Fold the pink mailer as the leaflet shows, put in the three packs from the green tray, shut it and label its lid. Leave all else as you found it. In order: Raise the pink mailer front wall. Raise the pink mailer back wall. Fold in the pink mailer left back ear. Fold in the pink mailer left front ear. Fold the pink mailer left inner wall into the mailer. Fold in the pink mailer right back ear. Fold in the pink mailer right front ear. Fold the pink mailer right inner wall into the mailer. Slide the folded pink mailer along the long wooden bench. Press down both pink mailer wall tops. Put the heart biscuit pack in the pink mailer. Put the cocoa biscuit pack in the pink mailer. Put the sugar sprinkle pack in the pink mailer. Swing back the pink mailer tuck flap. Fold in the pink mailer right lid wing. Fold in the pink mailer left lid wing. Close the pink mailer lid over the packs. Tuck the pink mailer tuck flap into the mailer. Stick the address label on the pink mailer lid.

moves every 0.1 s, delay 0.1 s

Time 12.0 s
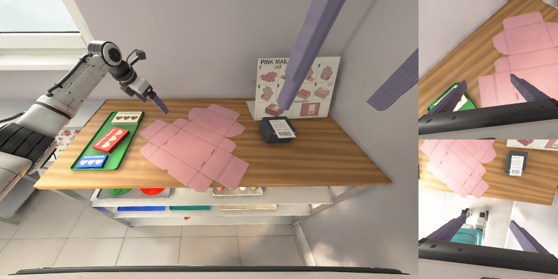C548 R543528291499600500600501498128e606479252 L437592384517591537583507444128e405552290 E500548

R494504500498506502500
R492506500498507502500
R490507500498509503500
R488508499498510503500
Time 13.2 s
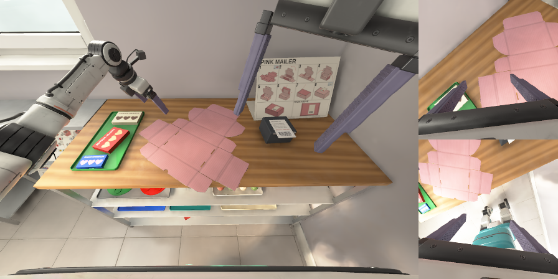C548 R524541290480597488578509438128e601479257 L437592384517591537583507444128e405552290 E500548

R477514498490526504500
R476514497489527504500
R475514497488528504500e497504509
R475514498486529504500
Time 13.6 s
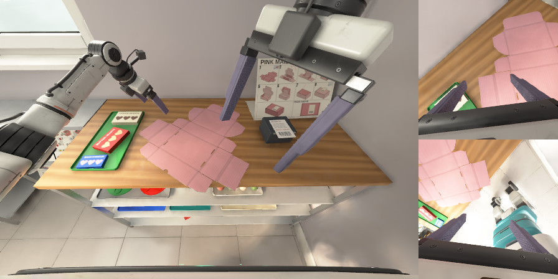C548 R514547289468593483546499411128e599480261 L437592384517591537583507444128e405552290 E500548

R475514498484531503500
R474514499483533502500
R474514499482533502500e495504509
R475514500481534502500e497506510
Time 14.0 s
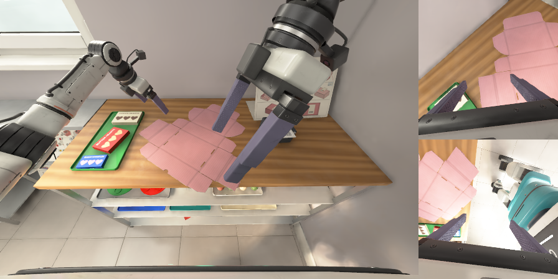C548 R502553288455587478499475403128e596481265 L437592384517591537583507444128e405552290 E500548

R477515501479536501500e496505509
R477515502478536500500e494504509
R478515503477537499500e494505509
R479516504476538499500e494505509
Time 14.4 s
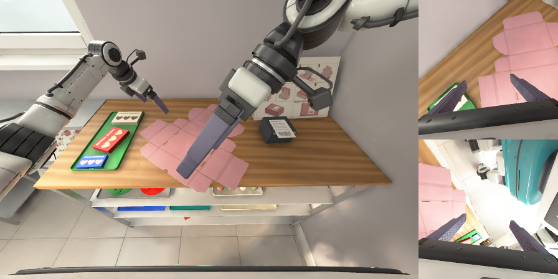C548 R492560289443579478451446432128e593482270 L437592384517591537583507444128e405552290 E500548

R481517506474538499500e493505510
R483518507473538499500e493505510
R485519508473539498500e493505509
R487520510472539498500e493505509
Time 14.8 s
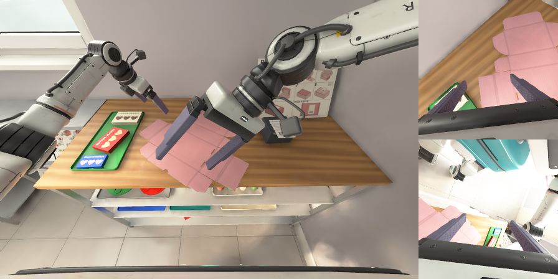C548 R484568292433573484427432496128e589485274 L437592384517591537583507444128e405552290 E500548

R490521511472539498500e493506509
R493522511471540498500e493506509
R495522510469541499500e494507509
R497523508464543500500e496511510
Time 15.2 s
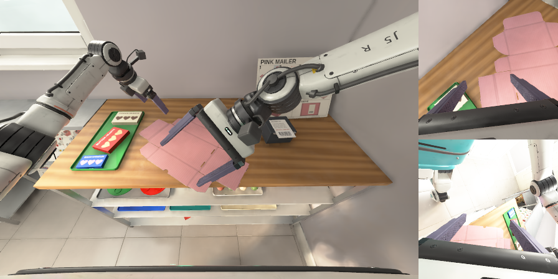C548 R480578297428569494446449567128e586488278 L437592384517591537583507444128e405552290 E500548

R499524506459546502500
R499524510457549503500
R495518526463550506500
R488505545479544508500
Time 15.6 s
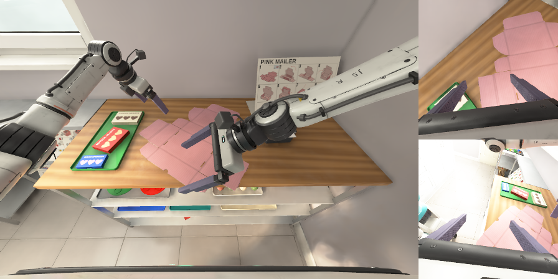C548 R479588303424565509514503599128e587496284 L437592384517591537583507444128e405552290 E500548

R487491558494537507500
R492485560499533506500
R500486556499532505500
R509489551499531504500e499520509
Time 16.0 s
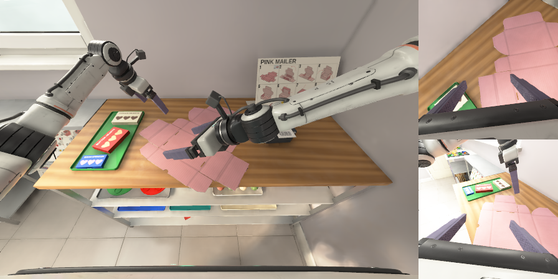C548 R476584328433560543562514577128e585504289 L437592384517591537583507444128e405552290 E500548

R516492544497530503500e500524509
R523496538495530502500e502521507
R527500530494529501500e500519506
R530504522493527500500e499520506
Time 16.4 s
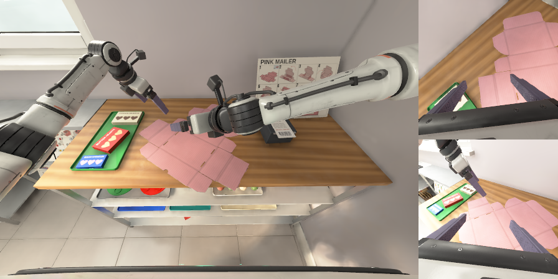C548 R486582345456562565589521541128e585513292 L437592384517591537583507444128e405552290 E500548

R532506515492526499500e500518505
R533508509492524498500e499516504
R533509503491523497500e498517504
R532510498490521497500e499515503
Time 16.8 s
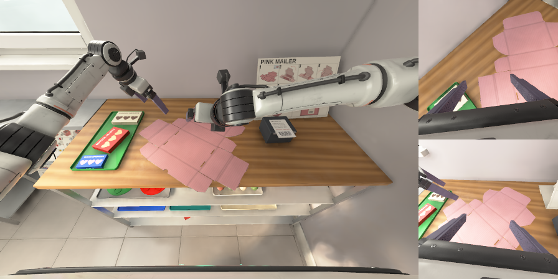C548 R500585349483572567598522502128e585521294 L437592384517591537583507444128e405552290 E500548

R531510493490519497500e500515502
R530509490490518496500e500514502
R528508488490516495500e499513502
R525507486491515495500e498512502
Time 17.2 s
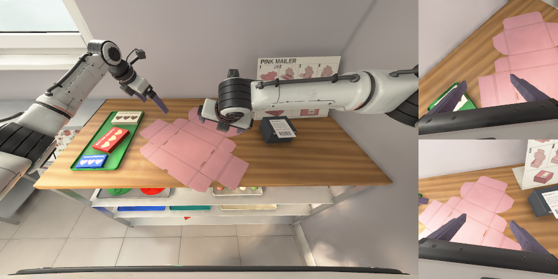C548 R513589345504582557595514472128e585527295 L437592384517591537583507444128e405552290 E500548

R523507485491513496500e499511501
R521505485491511496500e498511501
R519503486492510496500e497510501
R516503486493508496500e498507501
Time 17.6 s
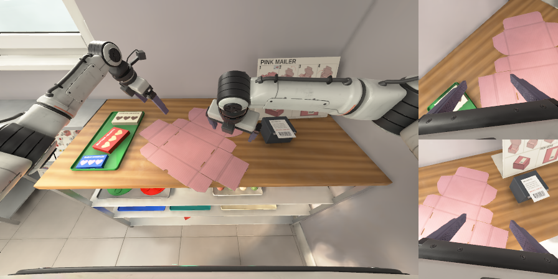C548 R523592338518588543589504455128e584533295 L437592384517591537583507444128e405552290 E500548

R514502487494507496500e499505501
R512501489495506497500e500505500
R509501491495505498500e500505500
R507500493496504498500e500505500
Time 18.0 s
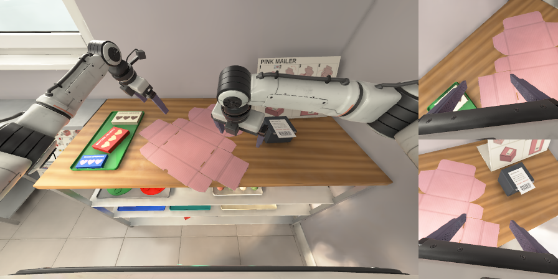C548 R528592333525591533584496447128e584535295 L437592384517591537583507444128e405552290 E500548

R505500495497502498500
R503500497
R501500499500501500500
hold
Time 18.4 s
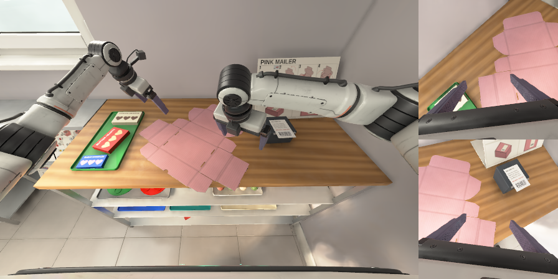C548 R530592331528591530583493445128e584536295 L437592384517591537583507444128e405552290 E500548

hold
R501512503499500500460e500497500 L503511506503500498460
R503524507498500501460e503498499 L507523512506500496460
R504528509498500501460 L508528514507500495460
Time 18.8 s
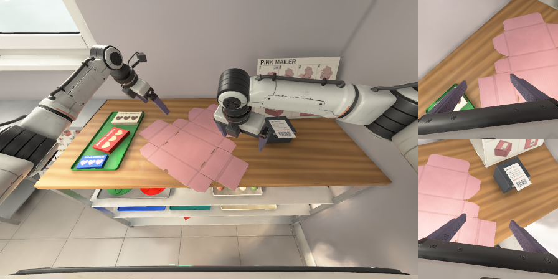C548 R530597333527592529583493444114e585535295 L439597386520589541583507445116e405556289 E500548

R504527508498499501460 L508526514508500495460
R504527508498499501460 L508525514509500495460
R504527508498500502460 L508526514508500495460
R503528507498500502460 L507526513507500495460
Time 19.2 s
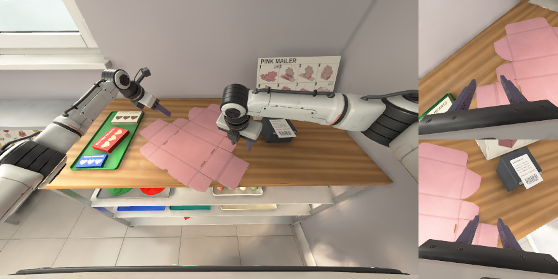C548 R532609336526593526583492445034e586540294 L443608393527582551583507445050e406563286 E500548

R503527507499500501466 L506526511507500496460
R502525504 L504524507505500497468
R500522502 L502522504
R500517500 L501518501
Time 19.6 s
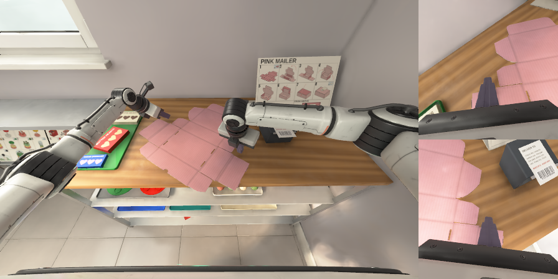C548 R533620338525594525583492445000e585546294 L444619396531577556584507446000e409569284 E500548

R499512499 L500513499501500500500
R497506494 L497507495
R494505490 L494505490
R496505490498497500500 L492505485498498501500
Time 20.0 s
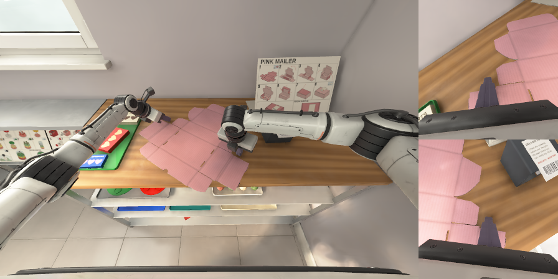C548 R532622338525593527583493444000e585548293 L444621395531575558584507446000e407571282 E500548

R499505491497494501500 L490505479496495502500
R503505491497492501500 L490505473495493502500
R506505492498491500500 L491505469495491502500
R508505493498491499500 L491505466495491502500
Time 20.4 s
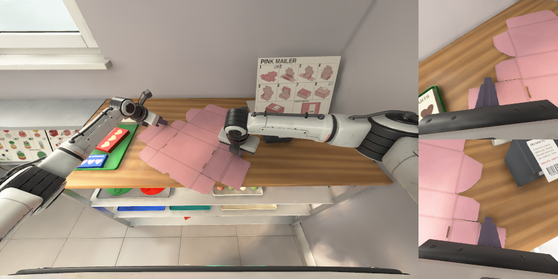C548 R533622336521593530589495454000e589547292 L440621385523579557589507454000e400574276 E500548

R510505493497491499500 L492505465495491502500
R511505494497491499500 L492505464495490502500
R511505494498491498500 L493505464494490502500
R511505495498492498500 L494505464494491502500e487500485
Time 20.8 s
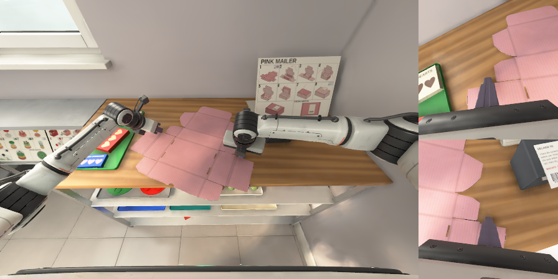C548 R535622335516593532594495467000e594547290 L437622370513582555594507467000e393576268 E500548

R511505495498492498500 L495505464494491501500e488499486
R510505495498491498500 L495505463494490501500
R510505495499491498500 L496505462494490501500
R509505495499492498500 L497505461494491501500
